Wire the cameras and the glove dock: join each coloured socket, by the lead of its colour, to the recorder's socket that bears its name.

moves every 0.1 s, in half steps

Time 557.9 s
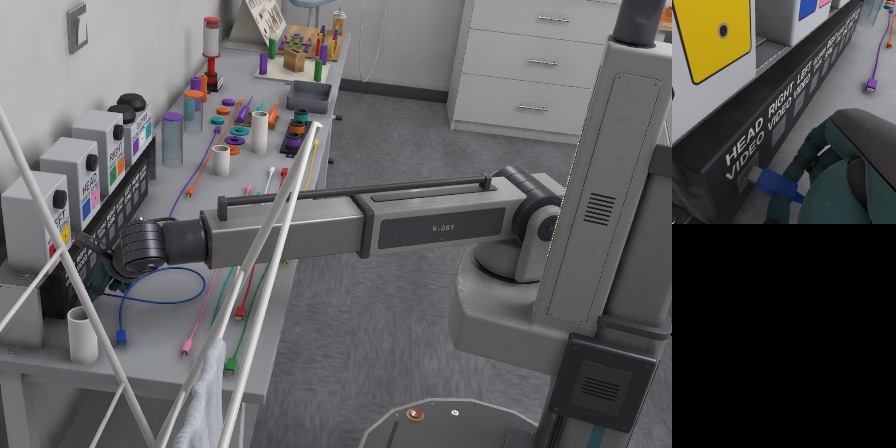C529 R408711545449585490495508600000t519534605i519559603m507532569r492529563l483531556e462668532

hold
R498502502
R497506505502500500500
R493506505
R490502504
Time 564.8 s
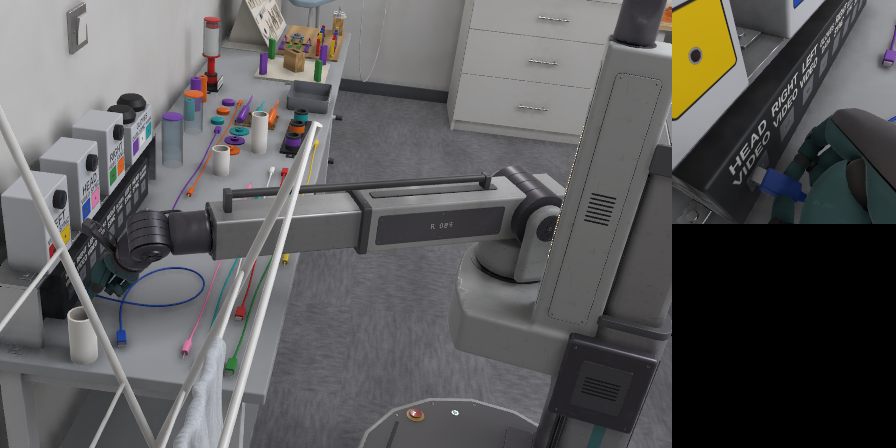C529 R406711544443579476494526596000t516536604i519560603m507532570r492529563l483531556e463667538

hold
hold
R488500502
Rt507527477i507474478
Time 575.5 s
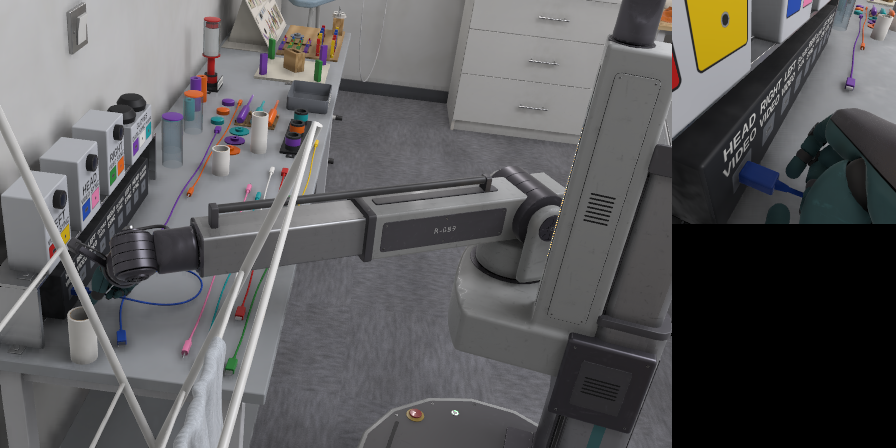C529 R410711545450587500507504600009t517528604i517568605m506536586r491532578l482532570e459668527

R523468502m500501501
R532456507500498500500
R537454518500494500500
R535462549500482500500
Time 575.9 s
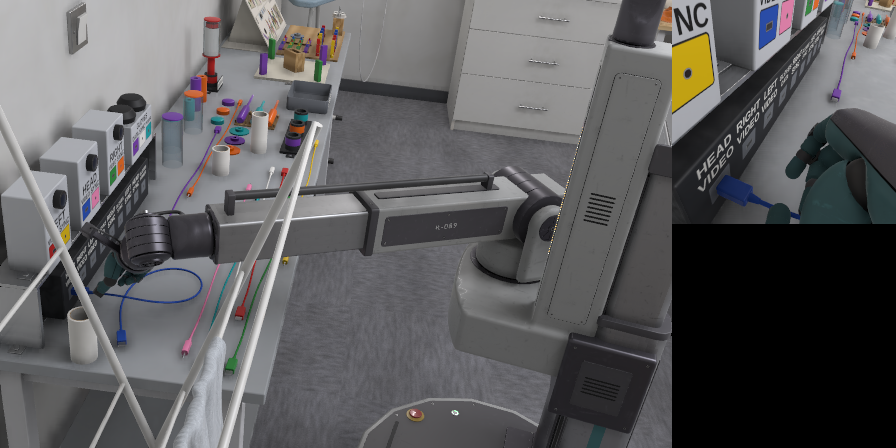C529 R415704546450587499505504600009t517528604i517568605m506536586r491532579l482532570e466661529

R528474581500472500500
R522486598500466500500
R519492602500464502500
R516494605500464502500
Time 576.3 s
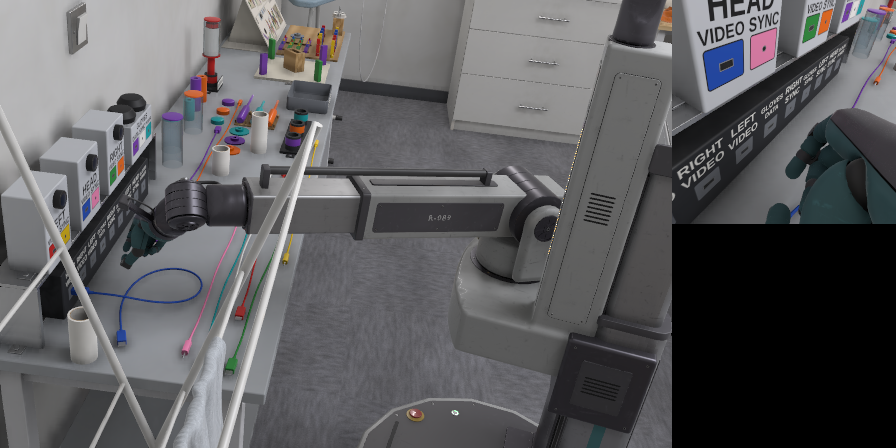C529 R421699562451587489484504599009t517528604i517568605m506536586r491532579l482532570e478658551

R516494607500464500500
R516496607500462500500
R516496605502462502500
R516496607502464502500
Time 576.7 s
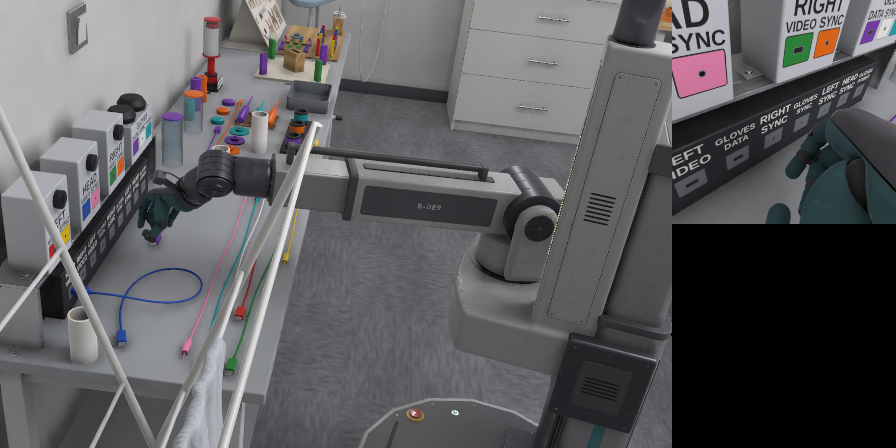C529 R425698586456586475454503589009t517528604i517568605m506536586r491532579l482532570e487658578

R516496607500464502500
R516494605500462502500
R516494605502462500500
R516496605502462500500
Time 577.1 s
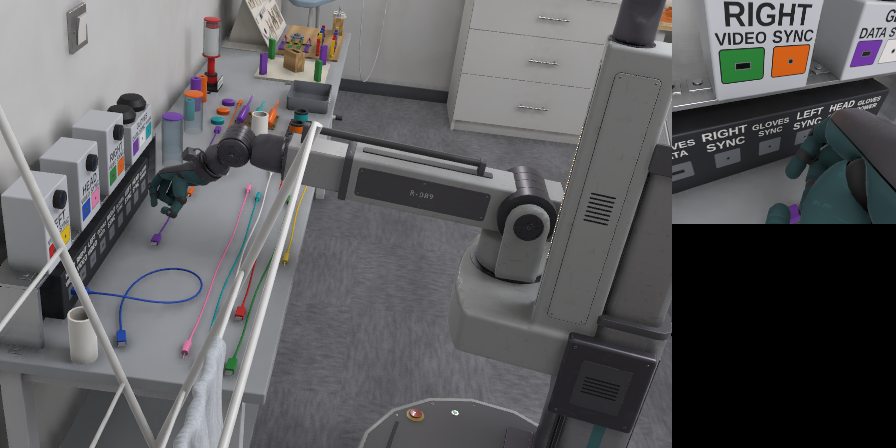C529 R428697606463586465434502575009t517528604i517568605m506536586r491532579l482532570e493657605

R514496605500462500500
R514496605500462502500
R515494603502462502500
R515496603502462500500
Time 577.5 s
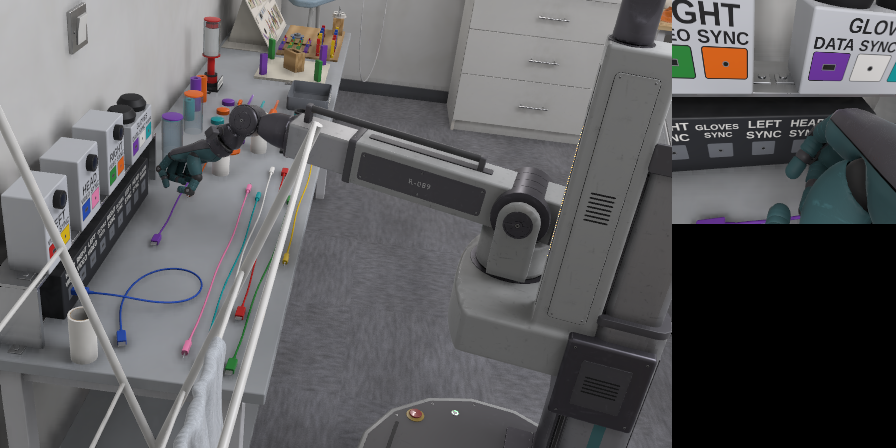C529 R432696630475586456414501551009t517528604i517568605m506536586r491532579l482532570e494657632

R513496603500462500500
R513496603500462500500
R513496603500464500500
R514498605502464500500
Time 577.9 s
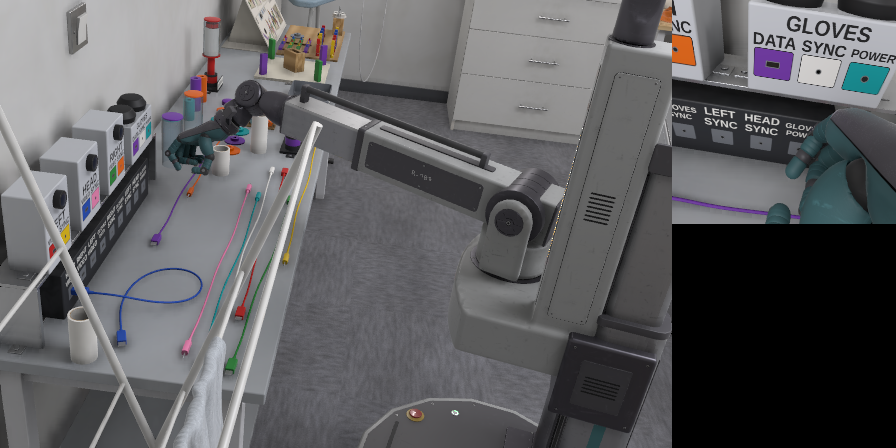C529 R435695649486586451404501529009t517528604i517568605m506536586r491532579l482532570e491656659

R511502604502464502500
R506518596500466502500
R500536585500474500500
R491556566500484498500
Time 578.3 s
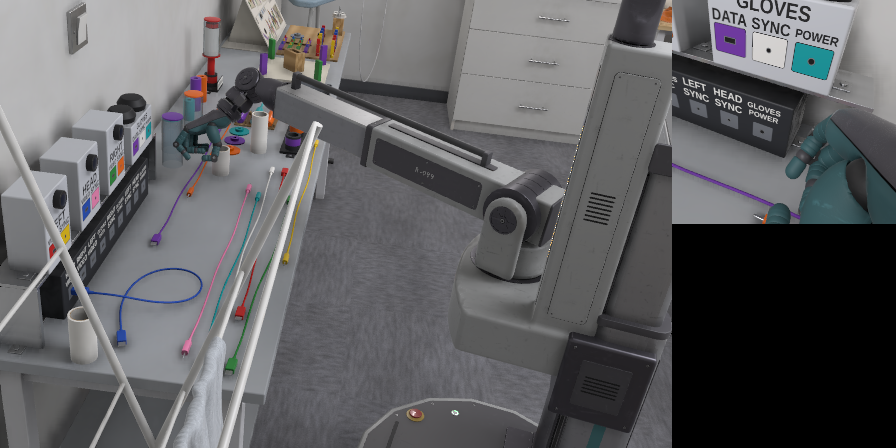C529 R438699672498586450400500503009t517528604i517568605m506536586r491532579l482532570e486659685

R486568549
R486566535500498500500
R488550522
R492528512
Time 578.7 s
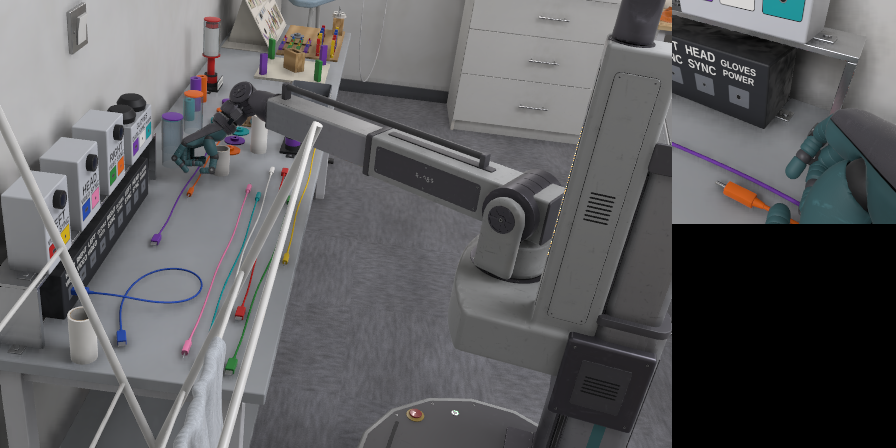C529 R435711680500586449400500499009t517528604i517568605m506536586r491532579l482532570e482670693

hold
R500502500
hold
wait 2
R500500498
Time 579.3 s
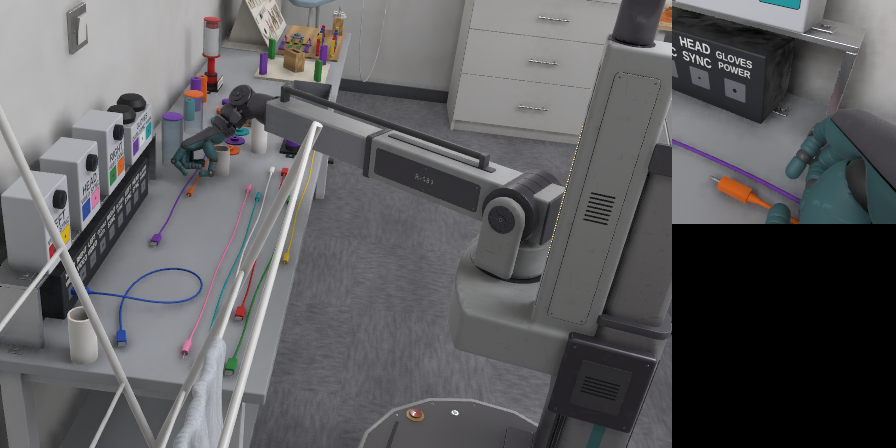C529 R435713681500586450400500499009t517528604i517568605m506536586r491532579l482532570e482671694

hold
hold
hold
R499506484
R501512469t501505499i501494498m500499499r500499498l501500499
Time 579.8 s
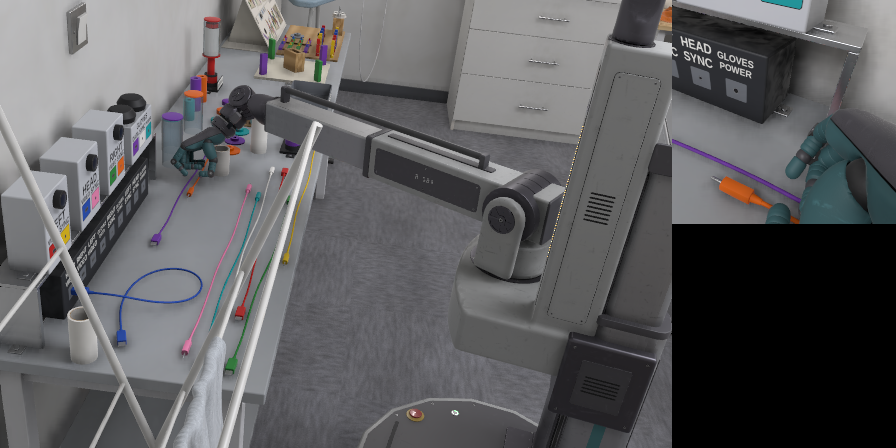C529 R435713680500586450400500499009t517528604i517568605m506536586r491532579l482532570e482672692

R502514463502500500500t500501500i500498499m500500501r500499499l500501501
R503516467t501503499i501496498m501500500l500501500
R502518475t501509497i502492496m500499497r500499496l501500498
R500518486t500499500i500499500m500501500r500500499l501500501
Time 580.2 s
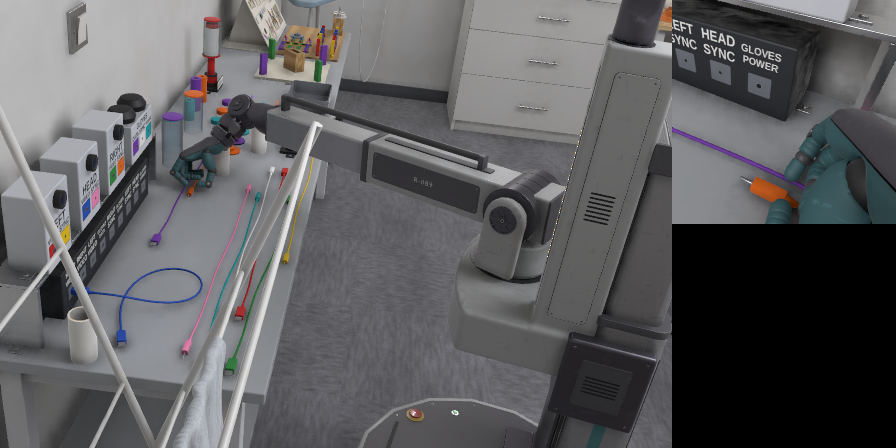C529 R435717673500587450400500499002t518532602i519562603m507536586r491531578l482532569e483674686

R499518494t500498502i499503502
R499518496m500501502r500500501
R500512498t500498501
R500506498500500498500
